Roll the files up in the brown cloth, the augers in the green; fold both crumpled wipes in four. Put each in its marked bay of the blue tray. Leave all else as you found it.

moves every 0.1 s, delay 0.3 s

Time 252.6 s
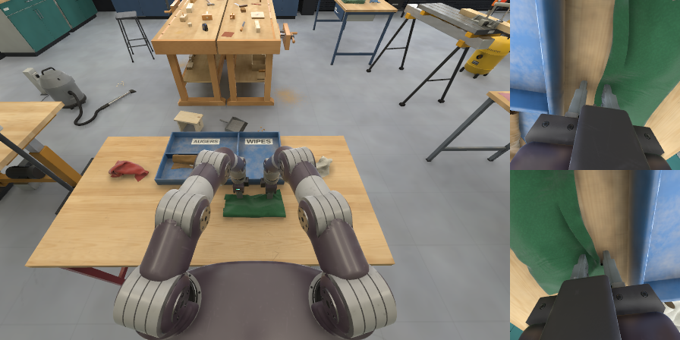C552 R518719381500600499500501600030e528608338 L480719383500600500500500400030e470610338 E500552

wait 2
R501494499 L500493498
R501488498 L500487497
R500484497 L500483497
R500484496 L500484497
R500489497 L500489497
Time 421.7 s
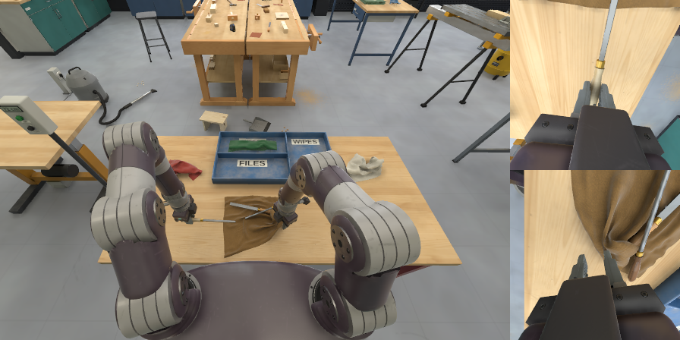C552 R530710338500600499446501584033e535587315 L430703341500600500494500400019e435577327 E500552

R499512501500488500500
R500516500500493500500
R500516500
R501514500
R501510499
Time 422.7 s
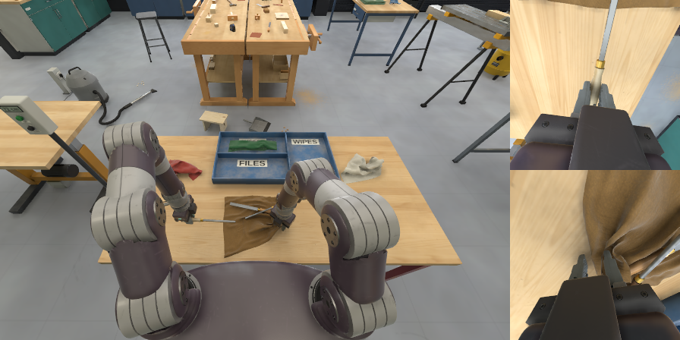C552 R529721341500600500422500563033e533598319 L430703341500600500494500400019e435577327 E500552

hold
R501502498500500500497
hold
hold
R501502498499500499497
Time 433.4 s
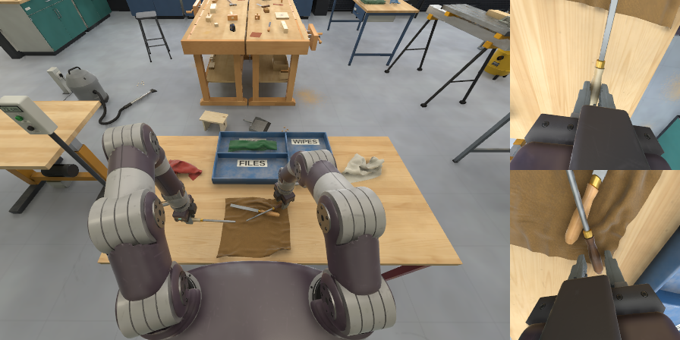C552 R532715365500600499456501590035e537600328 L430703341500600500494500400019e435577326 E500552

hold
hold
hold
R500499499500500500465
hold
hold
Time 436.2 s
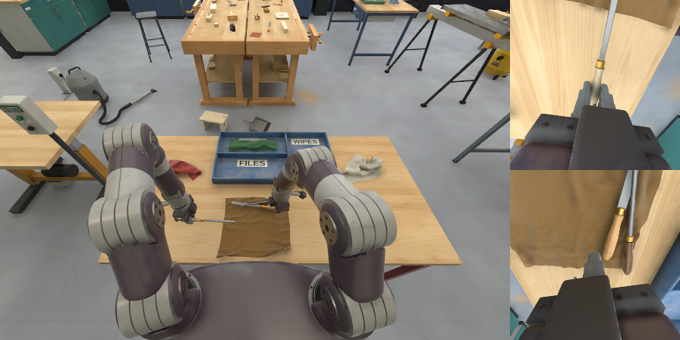C552 R527711354500600500479500598000e533592323 L430703341500600500494500400019e435577326 E500552

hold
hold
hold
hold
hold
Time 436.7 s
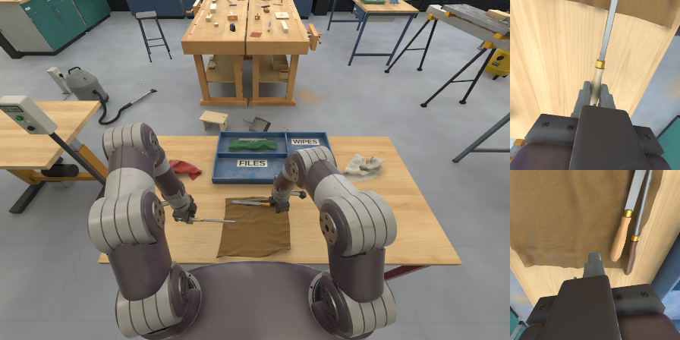C552 R527711354500600500479500598000e533592323 L430703341500600500494500400019e435577326 E500552

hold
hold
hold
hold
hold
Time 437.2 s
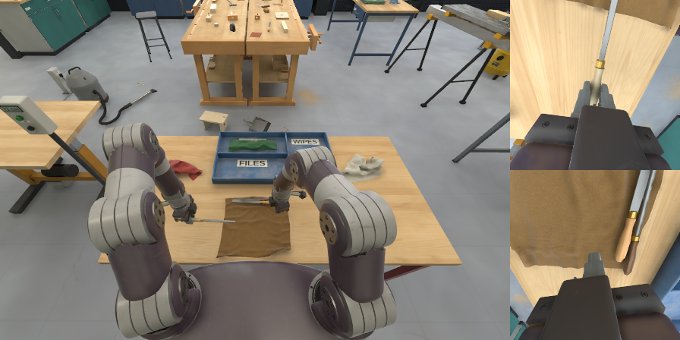C552 R527711354500600500479500598000e533592323 L430703341500600500494500400019e435577326 E500552

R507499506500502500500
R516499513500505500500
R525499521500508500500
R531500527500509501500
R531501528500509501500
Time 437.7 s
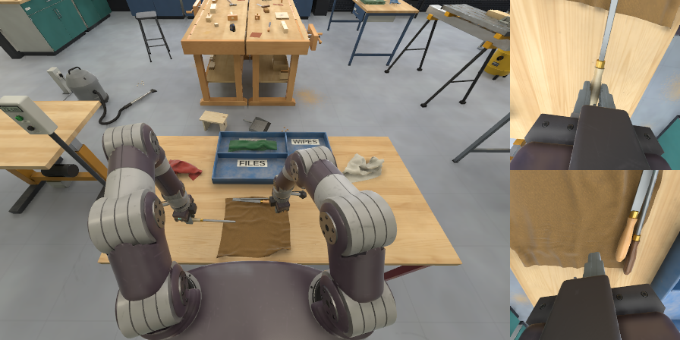C552 R527711354501600500479500598000e534592323 L430703341500600500494500400019e435577326 E500552

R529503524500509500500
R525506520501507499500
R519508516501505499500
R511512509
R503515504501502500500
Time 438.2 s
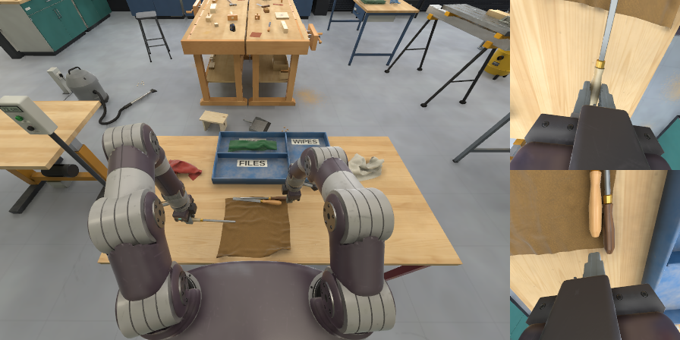C552 R542712368499600499496501600000e544597329 L430703341500600500494500400019e435577326 E500552

R497512501
R493506500
R490502499
R488500499
R487499499
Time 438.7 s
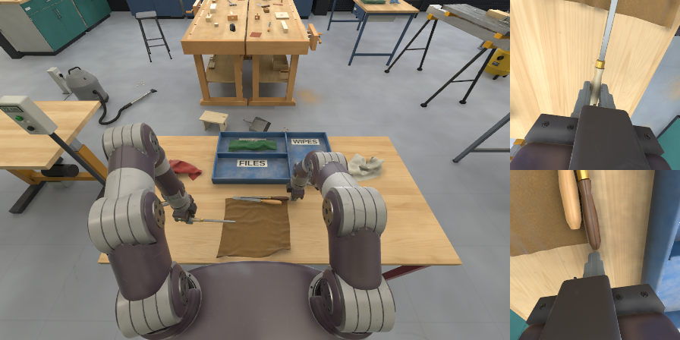C552 R547719373500600500502500600000e547605331 L430703341500600500494500400019e435577326 E500552

R488499499
R491499499
R494499499
R497499499
hold
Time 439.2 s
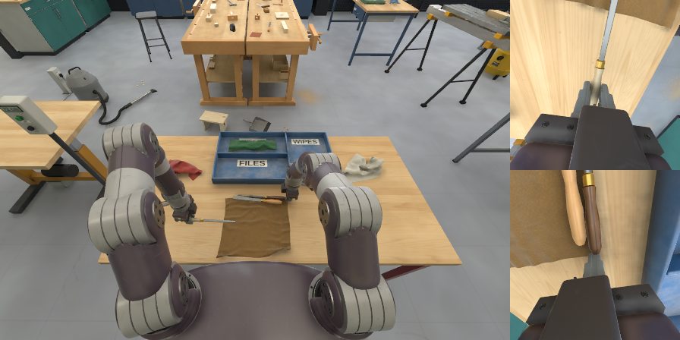C552 R541719373500600500502500600000e543606331 L430703341500600500494500400019e435577326 E500552

hold
R503495499
R504490498
R502482497
R499478497
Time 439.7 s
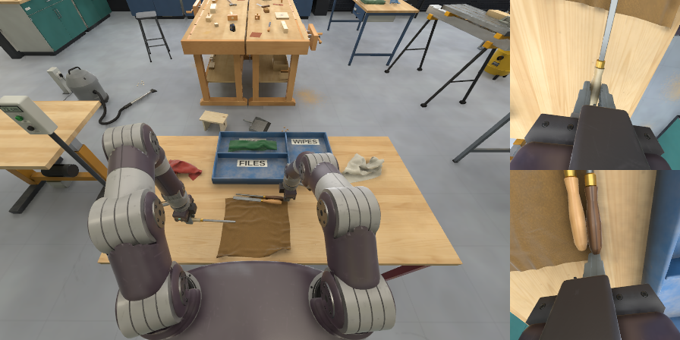C552 R539719373500600500502500600000e542606331 L430703341500600500494500400019e435577326 E500552

R498484498
hold
hold
hold
hold
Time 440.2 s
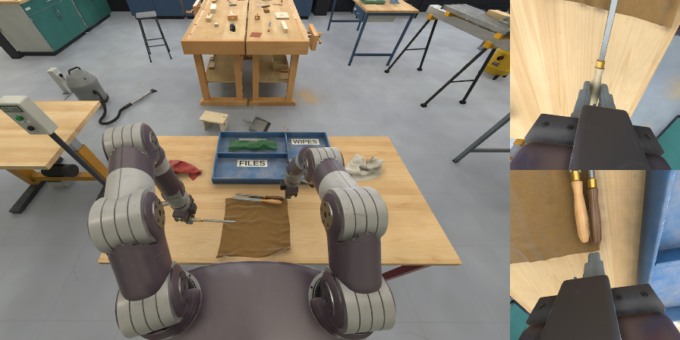C552 R540712372500600501502499600000e542599330 L430703341500600500494500400019e435577326 E500552

R484499497500500500540
R468498495500500500540
R461497494500500500540
R463498495500500500529
R477499497
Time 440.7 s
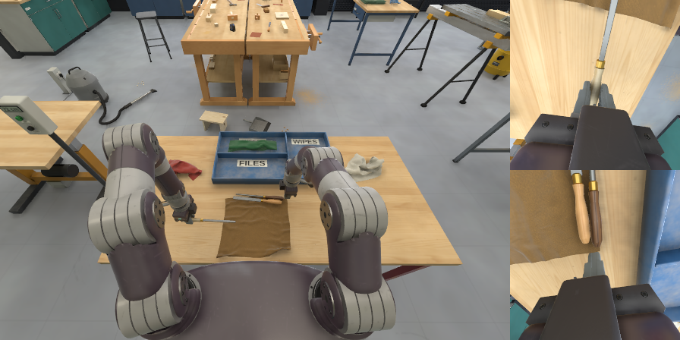C552 R537712372500600500502500600006e540599330 L430703341500600500494500400019e435577326 E500552

R493499498
hold
hold
hold
R500499499
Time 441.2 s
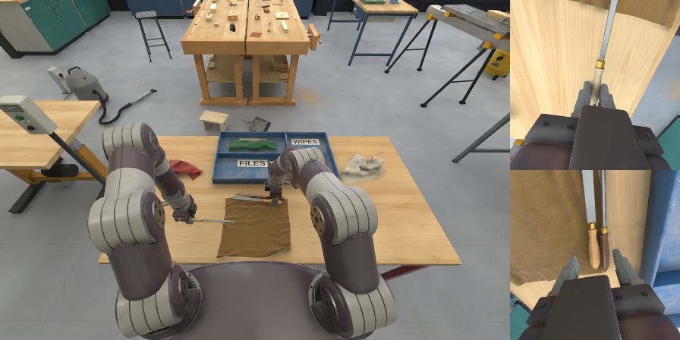C552 R523711370501600500502500600065e532599329 L431703341500600500494500400019e436577326 E500552

R499500501500501500496
R497502503500504500500
R497504504500506500500
R497507504500505501500
R498508503500503501500
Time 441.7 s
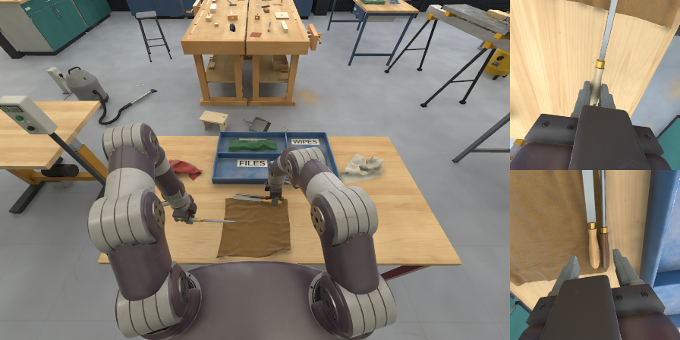C552 R522711371500600500502500600061e532599329 L431703341500600500494500400019e435577326 E500552

R500509501500502500500
R501510499
R500510499501500500500
R500509499
R500506499
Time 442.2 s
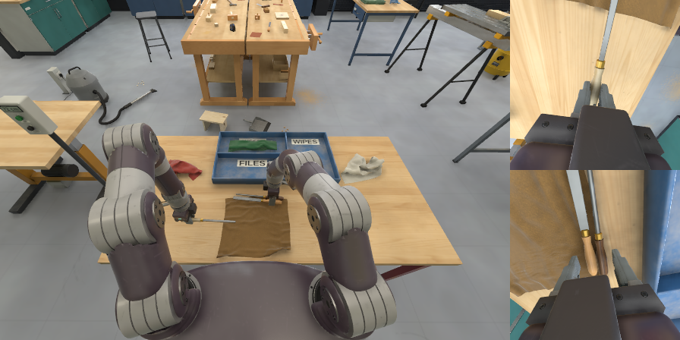C552 R521715373500600499510501600061e531604330 L430703341500600500494500400019e435577326 E500552

R501503499
hold
hold
hold
hold
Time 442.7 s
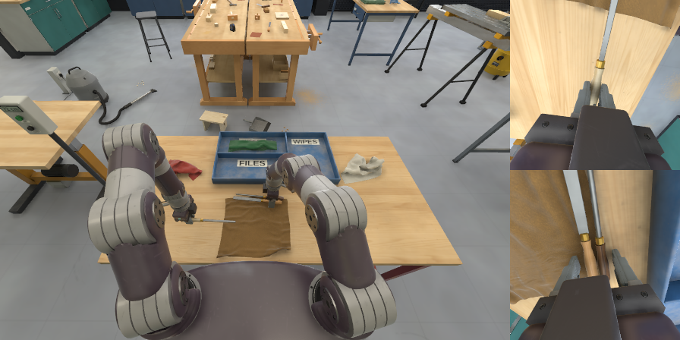C552 R521720373500600500510500600061e530608331 L430703341500600500494500400019e435577326 E500552

R500499500500500500493
hold
R501499499500500500493
hold
R501499499500500500493
hold
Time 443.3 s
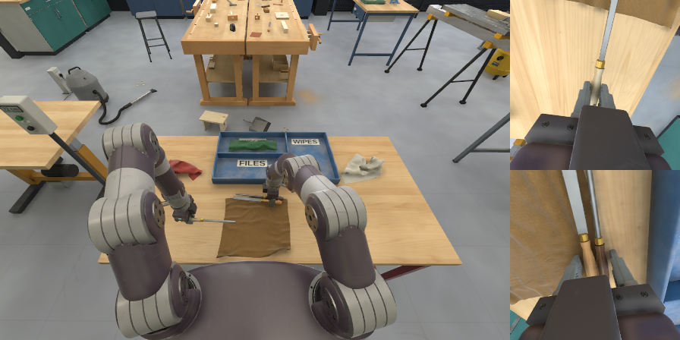C552 R521720373500600500510500600054e530608331 L430703341500600500494500400019e435577326 E500552

R500500499500500500493
hold
hold
hold
R501500499500500500493
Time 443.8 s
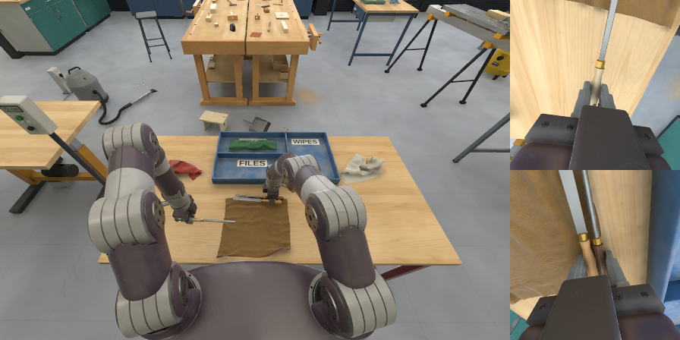C552 R521720373500600500510500600039e530608331 L430703341500600500494500400019e435577326 E500552

hold
hold
hold
R500499499501500500504
hold
hold
hold
R501500499
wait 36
R500497499
R500493499
R501489499
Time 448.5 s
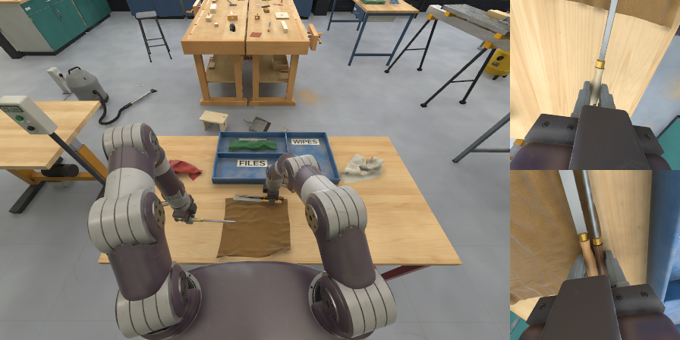C552 R521720373500600500510500600039e531608331 L431703341500600500494500400019e435577326 E500552

R501487497
R500489490499499500500
R498492481499498500500
R497495473500497501500
R497497468500497501500
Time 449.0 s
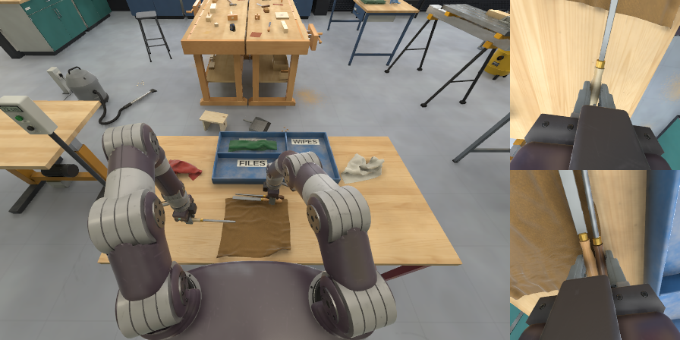C552 R521716372500600501510499600039e531604330 L430703341500600500494500400019e435577326 E500552

R498498466500497500500
R498499467500497500500
R497502475
R498505484499499500500
R500507491
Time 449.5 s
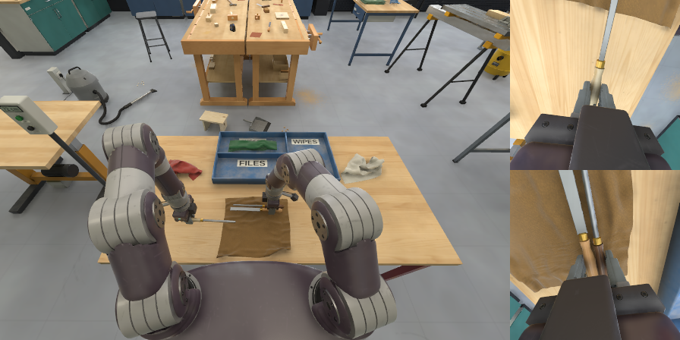C552 R519714357500600501504499600039e529596325 L430703341500600500494500400019e435577326 E500552

R501508496
R500506499
R500504499
hold
hold
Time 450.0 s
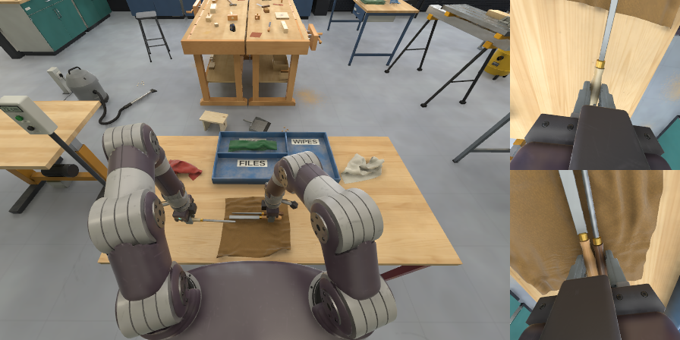C552 R519718351500600500503500600039e527597323 L431703341500600500494500400019e435577326 E500552

hold
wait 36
R501499499500500500513
hold
hold
hold
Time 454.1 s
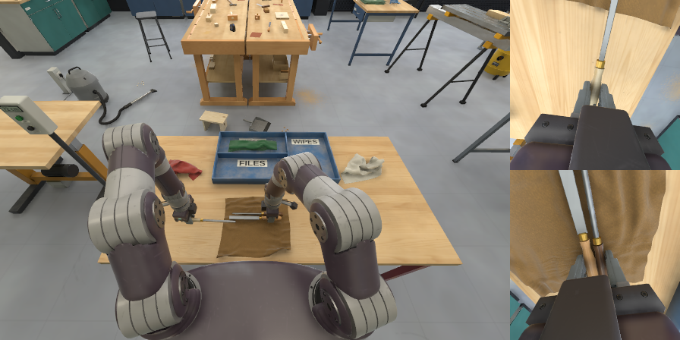C552 R518719351500600500503500600039e527598323 L431703341500600500494500400019e435577326 E500552

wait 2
R500496499
R500492499
R501491499
R501492499
R501495499
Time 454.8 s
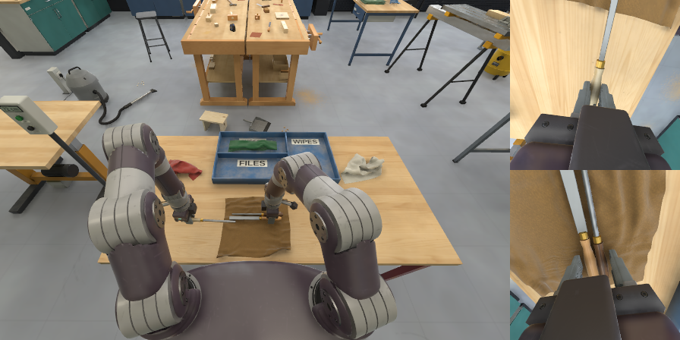C552 R518718351500600500503500600052e527598323 L430703341500600500494500400019e435577326 E500552

hold
hold
R501493500500500500484 L508499499
R503487502500499500500 L516499500
R507483506 L527499502
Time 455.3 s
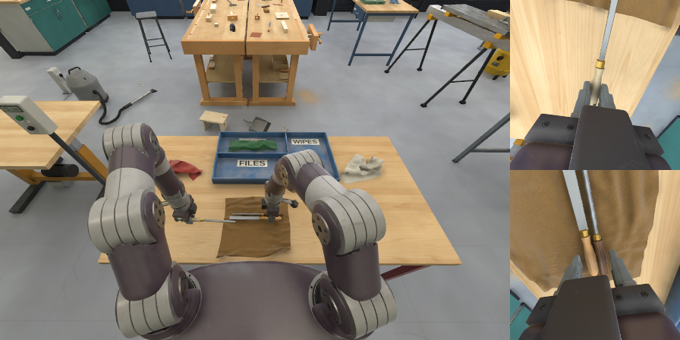C552 R518715351500600500503500600052e527595323 L430703341500600500494500400019e435577326 E500552

R511483511500499500500 L536500505500499500500
R516486518 L543502508
R519490524 L547503510500499500500
R521492525 L549503512500499499500
R520493524 L549503512500498499500
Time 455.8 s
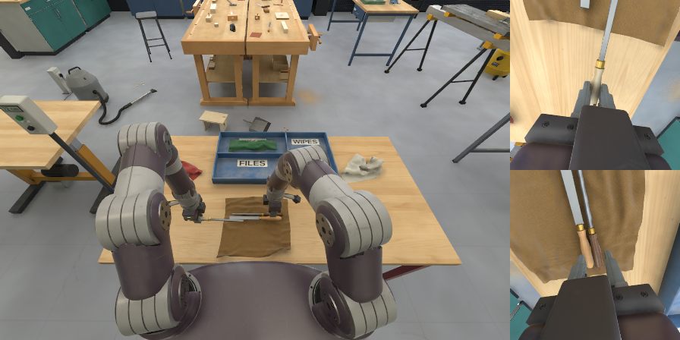C552 R521709354500600500502500600036e530590323 L441703342499600500494500400019e444577328 E500552

R517494520 L546505510
R514495515 L543506510501499499500
R510497510 L539508509
R507498506 L535510508
R504499503 L527512506
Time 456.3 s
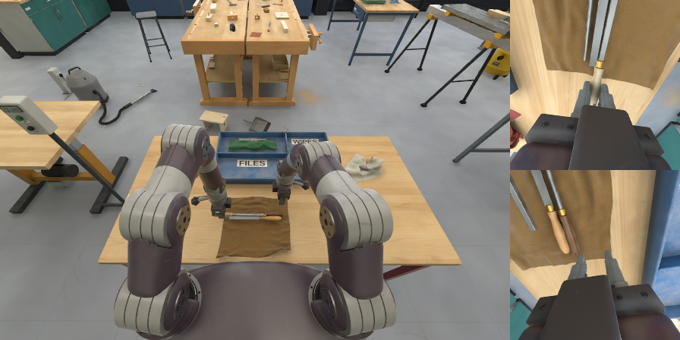C552 R531705366500600499501501600036e537591327 L466705348499600499497499400019e464581329 E500552

R502499502 L517513504
L508510502
L503507501
hold
hold
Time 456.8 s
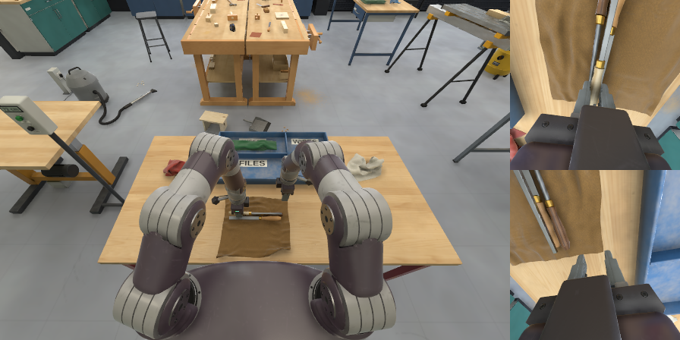C552 R534705370500600500501500600036e539592328 L482712352499600500497500400019e475589330 E500552

hold
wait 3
L499499500
hold
hold
hold
